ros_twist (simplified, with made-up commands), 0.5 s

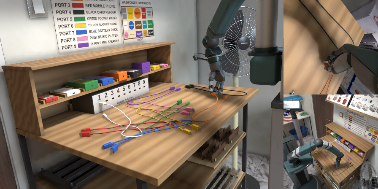R 263 460 809, -68 -3 -73, 69 -36 -63, 5, tips 16 35 125, 24 56 126, 7 56 126. Base. Camera -825 7 1117, 75 61 -25, 61 -79 -8

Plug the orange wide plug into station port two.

twist: {linear: {x: -0.012, y: 0.017, z: 0.001}, angular: {x: 0.71, y: -0.31, z: 1.47}}
gripper: {position: 0.000}
thumb: {thumb_x: 0.000, thumb_y: 0.000, thumb_z: 0.000}
index: {index_x: 0.000, index_y: 0.000, index_z: 0.000}
middle: {middle_x: 0.000, middle_y: 0.000, middle_z: 0.000}
cmd_vel: {linear: {x: 0.000, y: 0.000}, angular: {z: 0.000}}
